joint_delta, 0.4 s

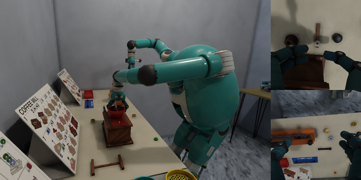R joints 93 124 -66 133 112 -83 -56, 311 -400 254, 1 0 -100, 2 100 0, 106, tips 0 -62 145, 12 61 147, -12 61 147. L joints 103 17 -80 76 -99 81 -99, 474 -99 62, 5 0 -100, -100 0 -5, 28, tips 0 23 129, 12 -22 131, -12 -22 131. Torso joints 428. Base. Camera 631 816 442, -28 -93 -24, -96 28 2

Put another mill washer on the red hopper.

R500500500500500500500501t500499500i500500500m500500500 L490496493494491489498500t500500500i500500500m500500500 B500500500
